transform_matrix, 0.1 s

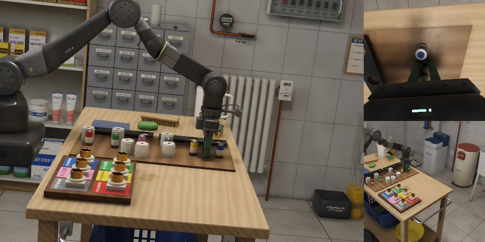R 725 -64 875, 0 0 -100, 1 -100 0, 23. Base. Camera 502 -1957 1447, 7 97 -24, 99 -4 10
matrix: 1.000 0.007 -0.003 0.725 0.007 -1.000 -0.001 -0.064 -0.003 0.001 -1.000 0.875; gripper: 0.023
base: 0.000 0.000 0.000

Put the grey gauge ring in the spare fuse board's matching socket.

matrix: 1.000 0.007 -0.003 0.724 0.007 -1.000 -0.001 -0.065 -0.003 0.001 -1.000 0.890; gripper: 0.017
